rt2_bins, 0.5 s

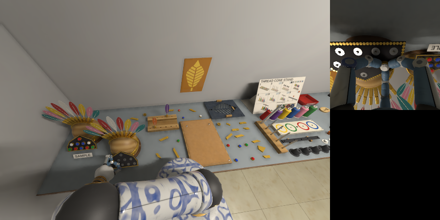R 265 431 916, 79 1 -61, 30 86 40, 16, tips 0 -17 130, 13 9 130, -13 9 130. Base. Camera 18 143 1609, 67 -7 -74, -11 -99 0

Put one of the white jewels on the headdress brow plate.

0 127 127 127 128 128 128 216 128 125 129 132 130 129 124 130 129 128 128 128
